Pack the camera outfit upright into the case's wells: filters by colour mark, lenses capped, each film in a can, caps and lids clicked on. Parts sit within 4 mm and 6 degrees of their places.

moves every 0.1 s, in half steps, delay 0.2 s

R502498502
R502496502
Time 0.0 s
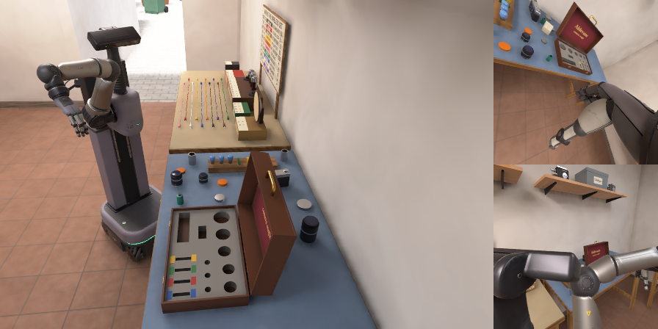C534 R356633499500600500575500433081t513490603i518589604m503590605r489590602e359606581

R502488502e500490500
R500478502e500478500
R500464502e500464500
R500454502e500454500
R502444502e500448500
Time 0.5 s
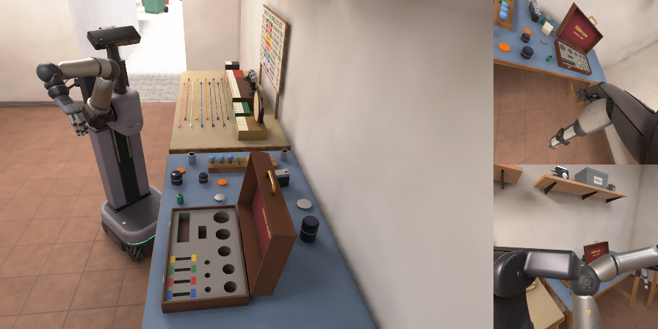C534 R356632499500600500575500433081t513490603i518589604m503590605r489590602e359604581

R502434502e498444500
R502434502e498444500
R500438502e498446500
R500444502e500448500
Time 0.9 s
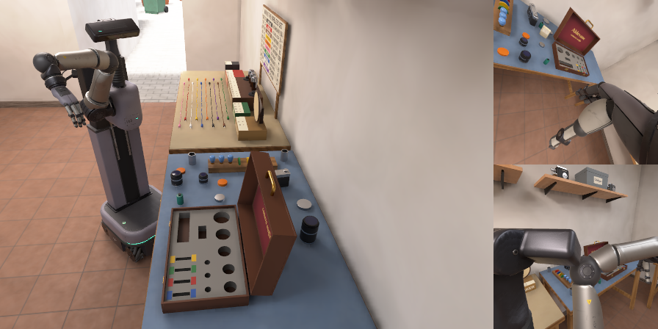C534 R356623499500600500575500433081t513490603i518589604m503590605r489590602e359596581

R502446502e500448500
R502446502e500448500
R502448502e500448502
R501446504e500448500
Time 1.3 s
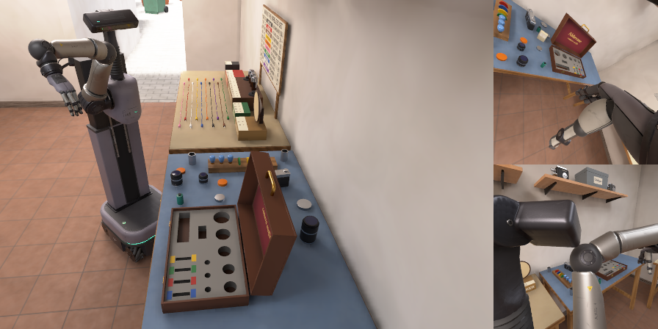C534 R356612499500600500575500433081t513490603i518589604m503590605r489590602e358587581

R502448502e500448500
R502446502e500448500
R502450502e500448500
R500448502e500448500
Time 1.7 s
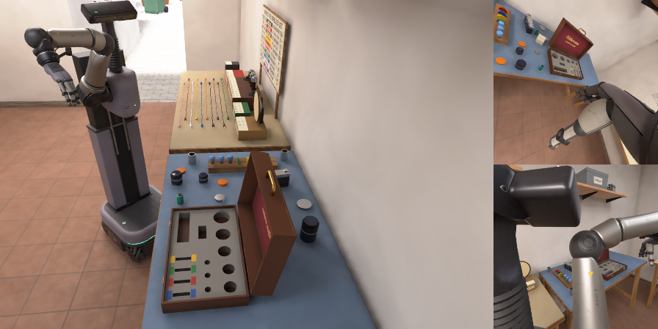C534 R356603499500600500575500433081t513490603i518589604m503590605r489590602e358577581

R499448504e500448500
R502446502e500448500
R502446502e500448500
R502446502e500448500
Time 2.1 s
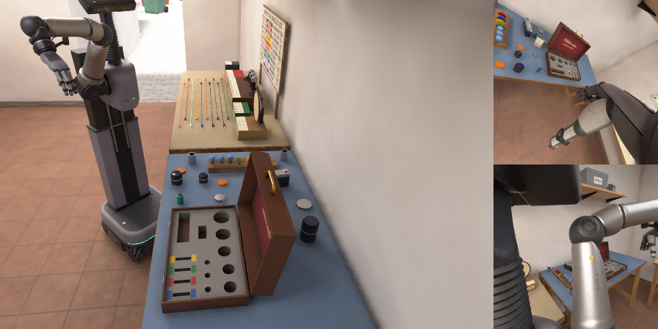C534 R356594499500600500575500433081t513490603i518589604m503590605r489590602e358568581

R502448502e500448500
R502448502e500448500
R502448502e502448500
R501452504e502448502
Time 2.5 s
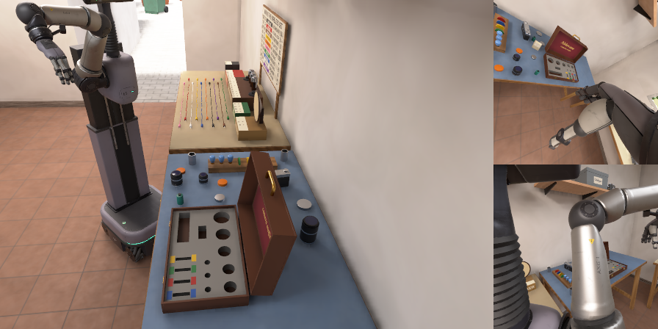C534 R356585499500600500575500433081t513490603i518589604m503590605r489590602e358559581

R501460504e504452503
R502472502e504464503
hold
hold
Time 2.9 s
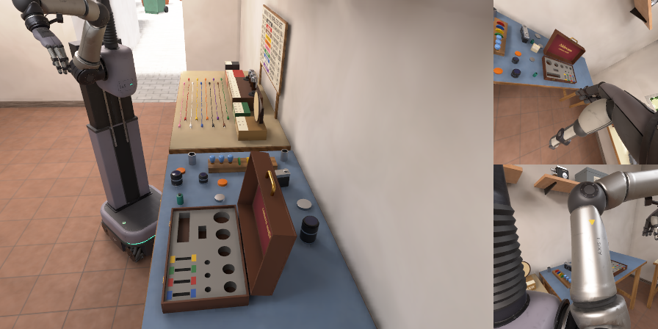C534 R356577499500600500575500433081t513490603i518589604m503590605r489590602e359550581

hold
hold
hold
B501498502
B502494507
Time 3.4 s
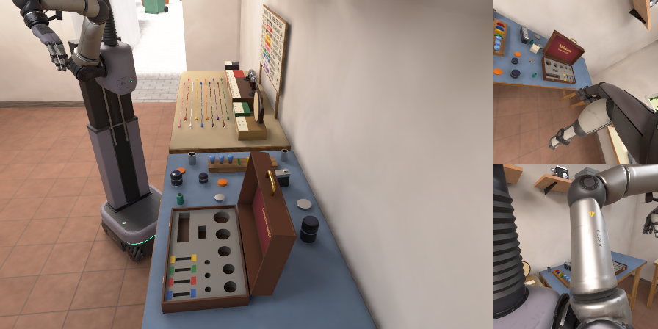C534 R356576499500600500575500433081t513490603i518589604m503590605r489590602e359548581

R500498502 B505487516
B509479525
B512471533
B515464541
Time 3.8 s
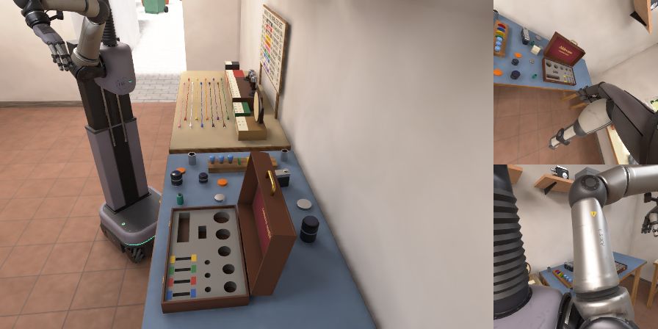C534 R359575497500600500577500436081t513490603i518589604m503590605r489590602e359548579

B518458549
B521453556
B523448561
B525444567
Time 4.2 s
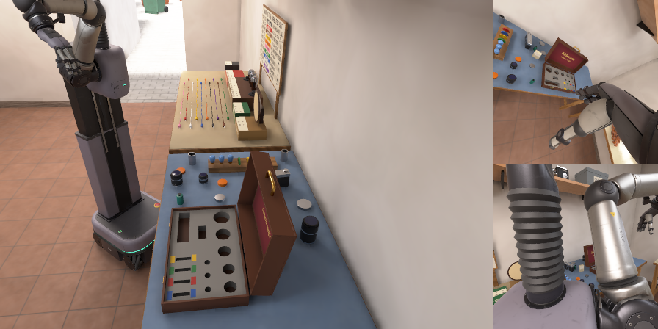C534 R371575484500600500584500446081t513490603i518589604m503590605r489590602e361548567

B527440572
B529437576
R504500501 B531434579
B532432581
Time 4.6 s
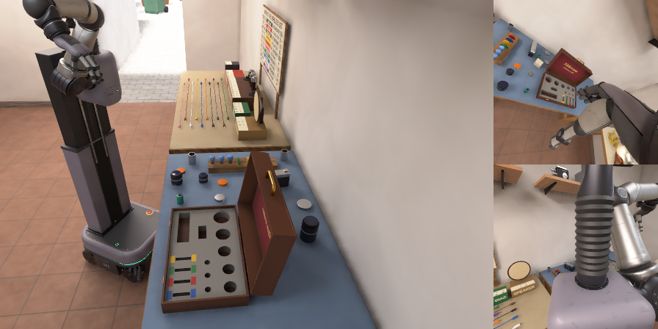C534 R392575468500600500593500463081t513490603i518589604m503590605r489590602e367548549

B532431582
B531432582
B531433581
B531434579
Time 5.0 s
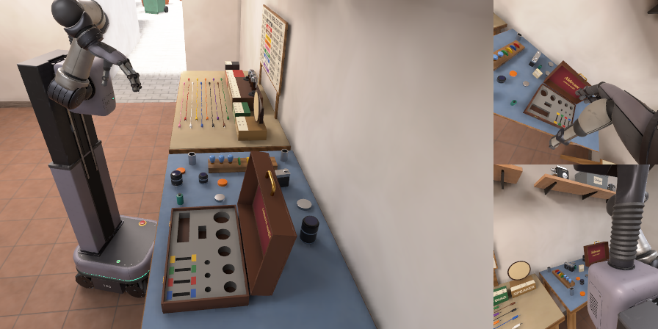C534 R422575455500600500599500486081t513490603i518589604m503590605r489590602e378548528

B530436577
B528439573
B526442568
B524447563
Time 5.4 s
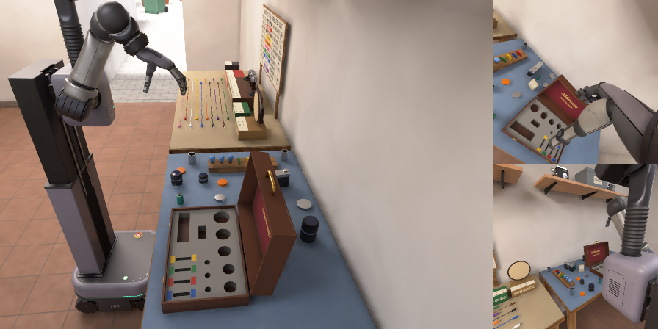C534 R453575450500600500600500508081t513490603i518589604m503590605r489590602e394548510

B521452557
B518458551
B515463543
B513470535
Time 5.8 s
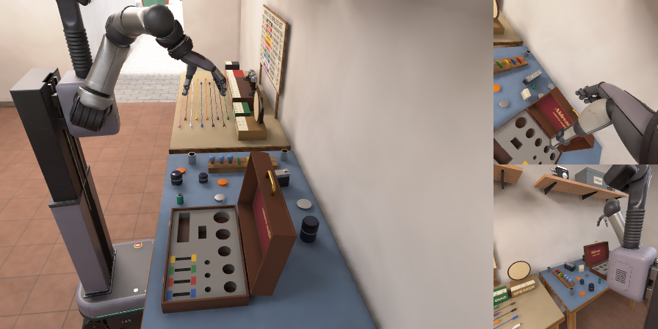C534 R478576450500600500597500526081t513490603i518589604m503590605r489590602e410548499

B509477527
B506485519
B503492510
hold
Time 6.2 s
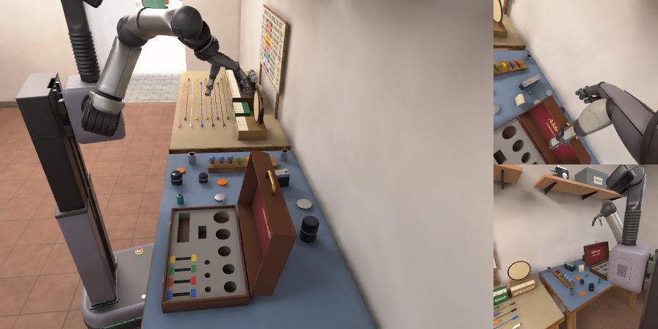C534 R492576452500600500594500535081t513490603i518589604m503590605r489590602e420548494

hold
hold
hold
hold
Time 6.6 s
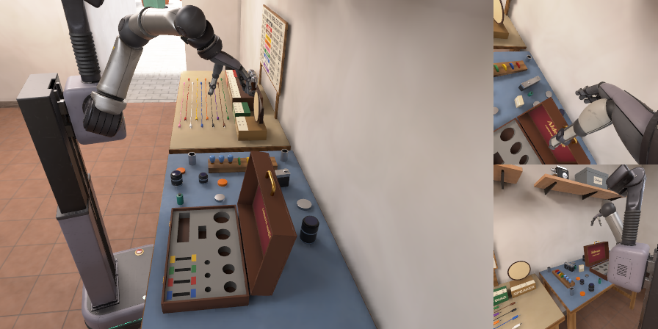C534 R492575454500600500593500536081t513490603i518589604m503590605r489590602e421548494

hold
hold
hold
hold
Ri501500500r500491501
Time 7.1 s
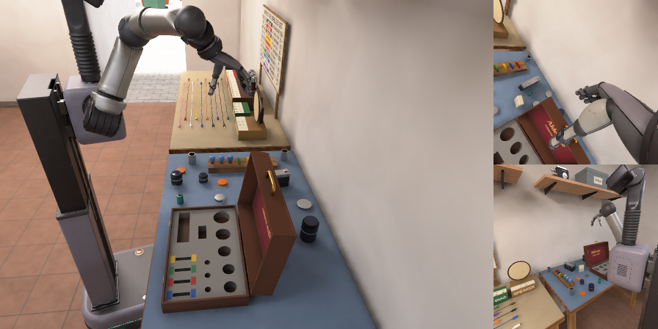C534 R492575453500600500593500536081t513490603i518589604m503590605r489590602e421548493

Rm501500500r500464495
Ri502500500m502500500r502447473
Rr502458456
Rr502482464
Rr501497482
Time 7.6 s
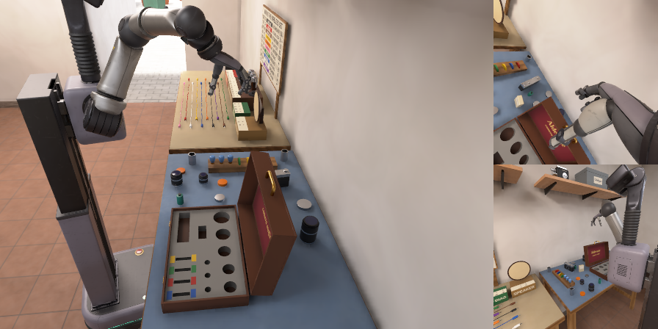C534 R493575453500600500593500536081t513490603i519589604m504590605r489552595e421548493

Rr500499494
Rt500501500i500499500m500499500r500500496
R503502492500496498500t500509501i500488501m500491500
R511508477500490498500t500512501i500485501m500488500
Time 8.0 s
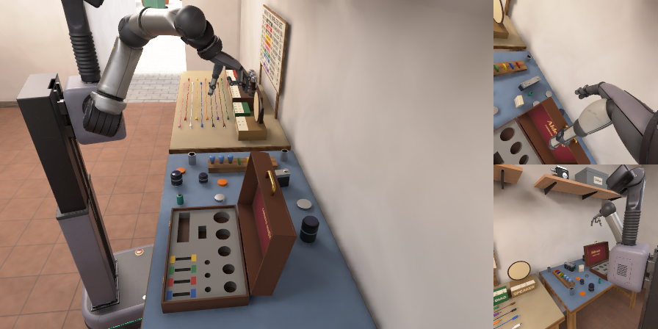C534 R492575453500600500593500536081t513489603i520589604m505590605r492533559e421548493

R512536467501482494500t500514501i500487500m500488500r500500499
R503576464501472492500t500506500i500496500m500494500
R490610472501466490500t500505500i500498500m500495500
R478626485501464490500t500505500i500497500m500498500
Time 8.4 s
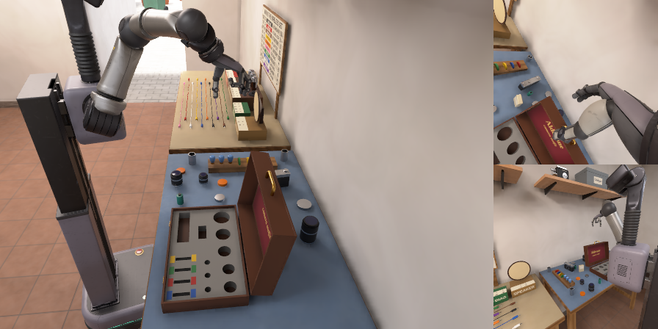C534 R494577450501600500591499541062t513501605i520574605m505578605r491534556e423547490

R472630496501464490500t501517499i500491500m500493499r500500498
R469632504503464490500t500506500i500497500m500497500r500500499
R468630512503462492500t500496500i500503500m500499500r500500501
R465628520505462493500i500505500r500500501e522504455
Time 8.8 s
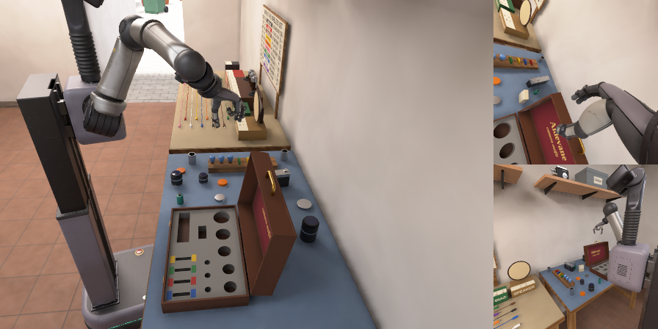C534 R492598446507600503581493558048t513510605i520569605m505573605r491534555e425547485

R462624531505460495500m500501500e524506455
R460620541507460495500
R459616553507462495500
R457610563506462497500
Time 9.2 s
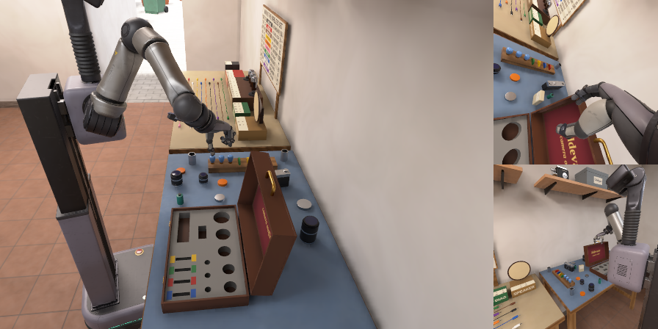C534 R486621449510599508565487575052t513507605i520572605m505572605r491534555e428547478

R456606573504466499500
R457600579502468500500
R458594587502472502500
R460590592499476504500
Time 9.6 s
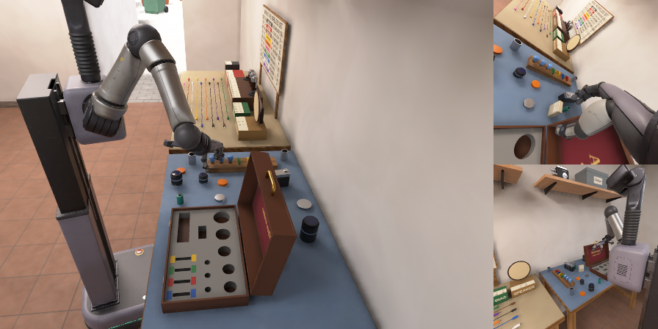C534 R479641459510599514546483587053t513507605i520572605m505572605r491534555e434551473

R461586598496482503500
R462584602491488505500
R466580604489494505500
R468578607487498506500
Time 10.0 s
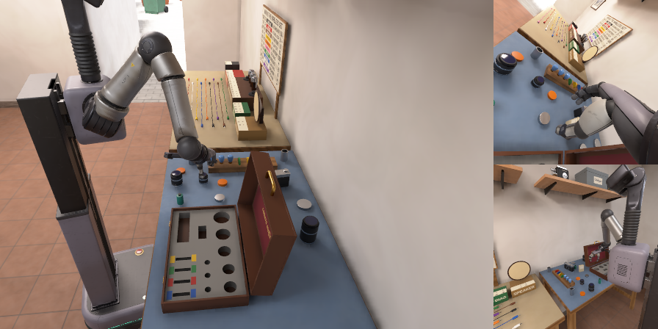C534 R472657474506599515533484593053t513507605i520572605m505572605r491534555e440556476

R473572611485504506500
R477568616485508506500
R483554615487512504500
R488536603490514503500e484516560
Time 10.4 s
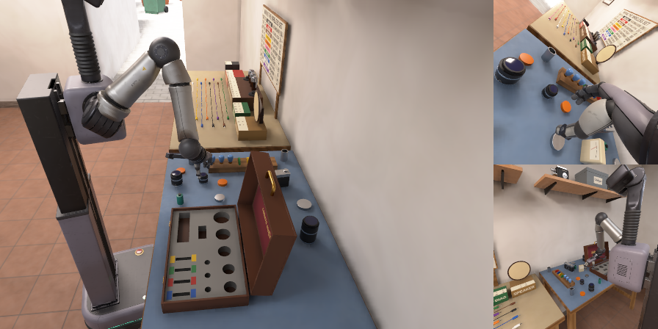C534 R467671492503600507531492595053t513507605i520572605m505572605r491534555e444561487

R494518576494512501500e486506532
R497506540
hold
R500498502
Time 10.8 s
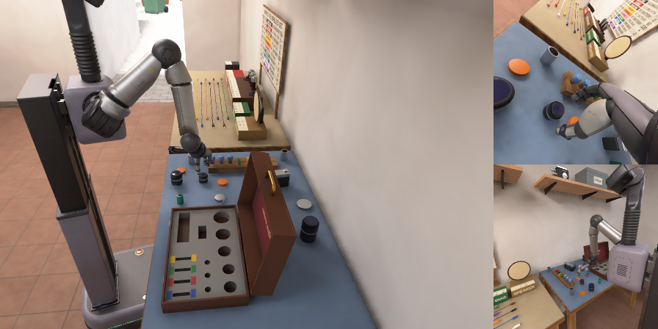C534 R465679510500600500538500592053t513507605i520572605m505572605r491534555e441565498

hold
hold
hold
hold
hold
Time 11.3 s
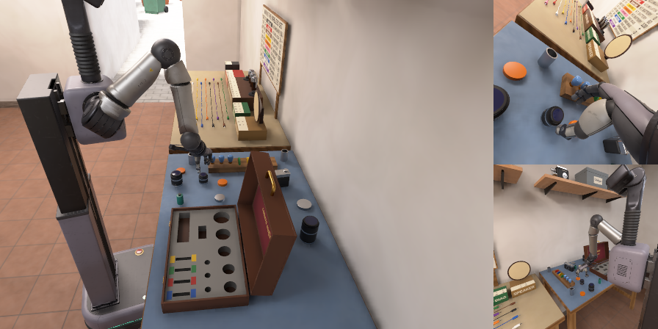C534 R465679512500600500539500592053t513507605i520572605m505572605r491534555e441565498

hold
R498518502t500501500
R498538502500502502500t500507500i500497500m500497500
R498556502t500502500i500498500m500499500
R500556502t500506500i500497500m500497500r500500499
R498546500t500502500i500497500m500497500r500500501
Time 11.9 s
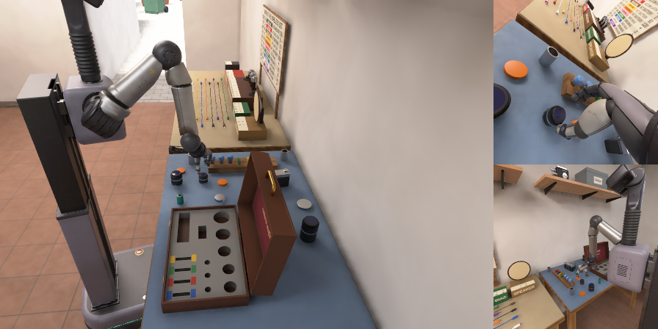C534 R464682512500600500539500592051t513508605i520571605m505571605r491534555e443567499

R498530500t500504500i500495500m500495500r500500501
R498516500t500504500i500495500m500495500
Ri500495500m500495500
Rt500504500i500495500m500495500
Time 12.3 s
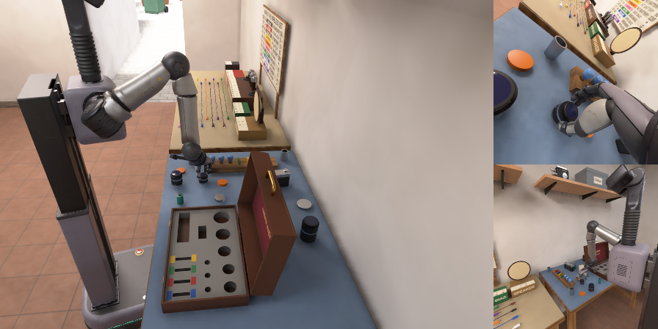C534 R464691512499600500540500592042t513513605i520567605m505567605r491534556e448575501

Rt500499500i500495500m500495500
Rt499500500i500499500m501500500
Rt500509498i500497499m500498499r500500499
Rt501518496i499494498m500495498r500500497
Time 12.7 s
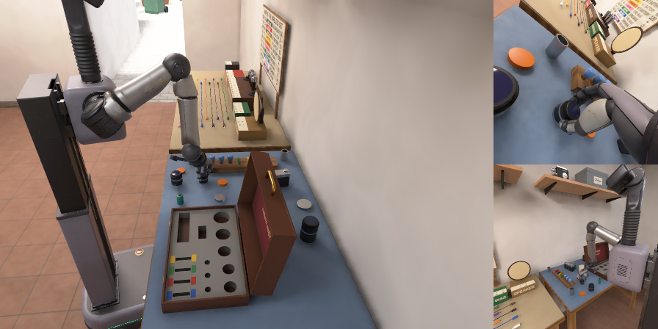C534 R464692512499600500540500592035t513515605i520562606m505562605r491534556e448576501

Rt502522495i499491498m499491497
Rt502519495i499490498r500500497
Rt502519495i499489498m500490497r500500498
Rr500500498
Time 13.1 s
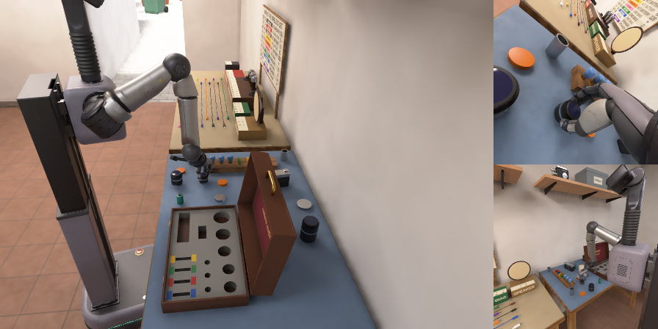C534 R464692512499600500540500592032t513517604i520562605m505562605r491534554e448576501

Rr500500498
hold
R498496502r500500498
R498490502
R498482502r500501498
R498472502
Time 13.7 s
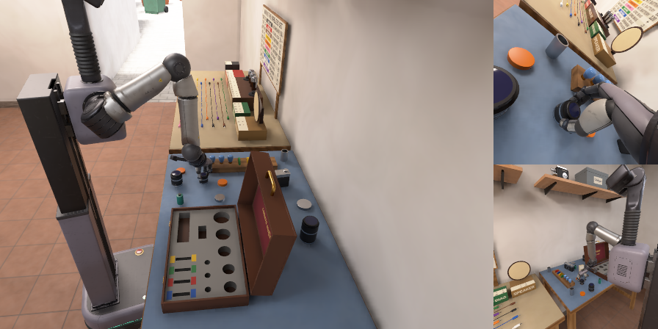C534 R464692512499600500540500592032t513517604i520562605m505562605r491534550e448576501

R501464496
R514458468502512500500
R531456431502526502500r500501499
R541454401503538504500
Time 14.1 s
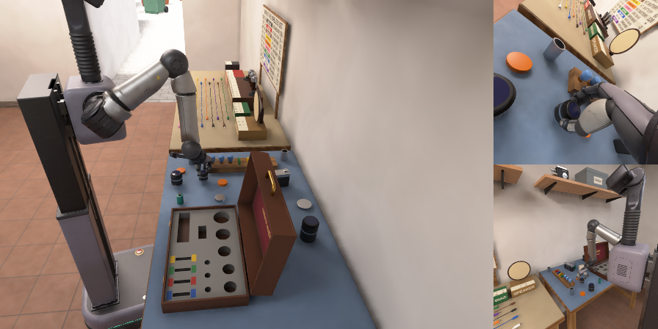C534 R464688512500600500540500592032t513517604i520562605m505562605r491535548e446572500

R543454385503542504500e504466422
R540454378505544505500e500468421
R537454376506544503500
R531456375506544501500
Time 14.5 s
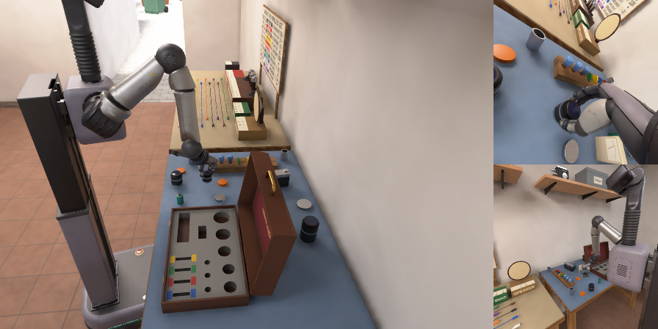C534 R471680497498600502556499583032t513517604i520562605m505562605r491536547e446565488

R523458374504546497500
R515462373505546493500
R507468372503546490500
R503478373504544488500
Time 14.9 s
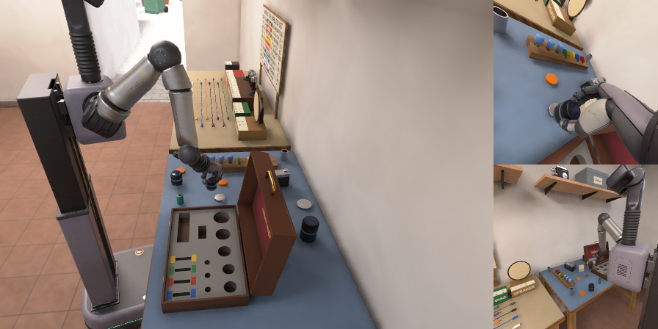C534 R477673476498600507576497565032t513517604i520562605m505562605r491536547e445561475

R502490375502544486500
R508500378500546488500
R516510381497546490500
R527516385497546492500
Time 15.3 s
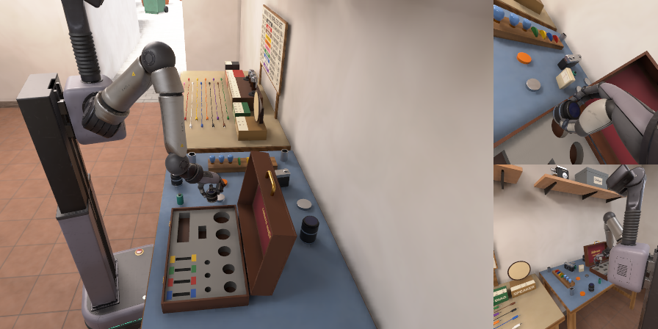C534 R479668453507599509590490542032t513517604i520562605m505562605r491536547e444559463

R535522388495546493500
R541526390497548496500
R542530393496548497500
R539530404496542499500
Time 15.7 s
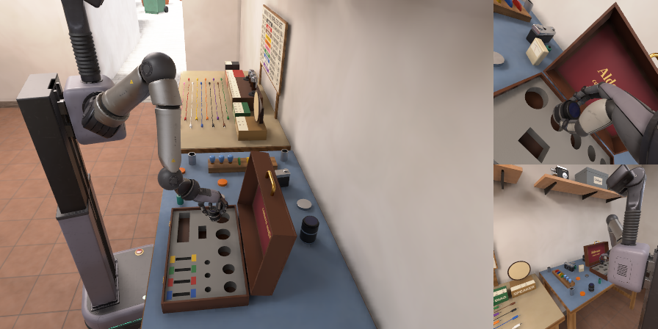C534 R483671432514599505598485516032t513517604i520562605m505561605r491536547e446564453

R533528422496534499500
R520518452498522500500
hold
hold
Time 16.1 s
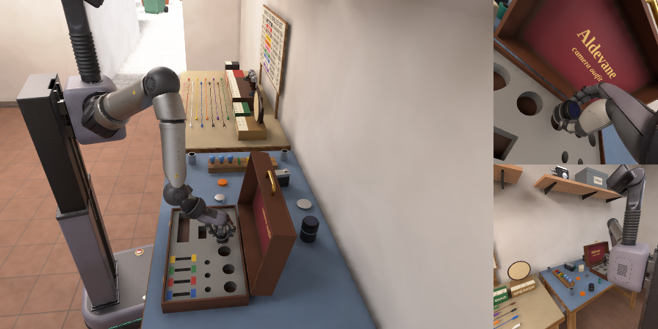C534 R490677415515599499598485490032t513517604i520562605m505561605r491536547e449571447

hold
R499498504498500500500
R500498502
hold
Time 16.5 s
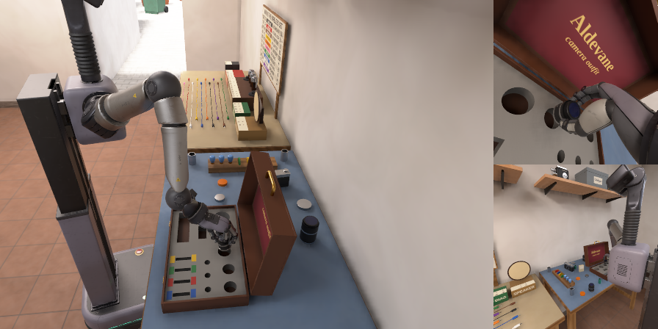C534 R491678412516599499598484486032t513517604i520562605m505561605r491536547e450573446

hold
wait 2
R497514504
R497530504498500502500
R497532504
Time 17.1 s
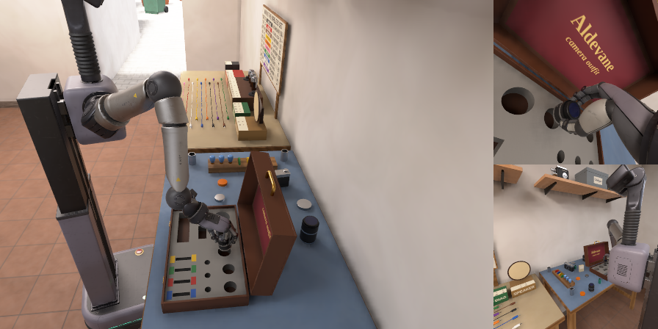C534 R492678412516599498598484486032t513517604i520562605m505561605r491536547e450573446

R498520502
R496508503
R490502503
R492504503501500506500
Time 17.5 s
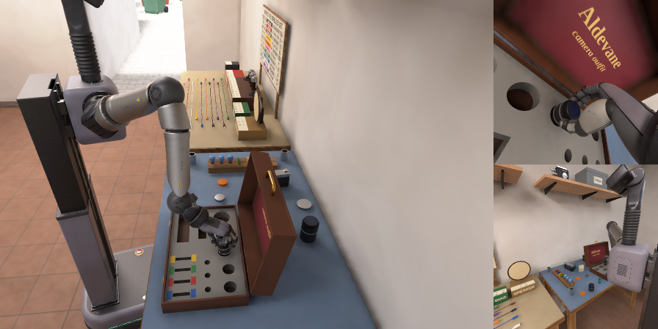C534 R491683412515599497598485486032t513517604i520562605m505561605r491536547e452577446

R498506502502500512500
R506512501503500521500
R508518499503500523500
R508520499504500519500
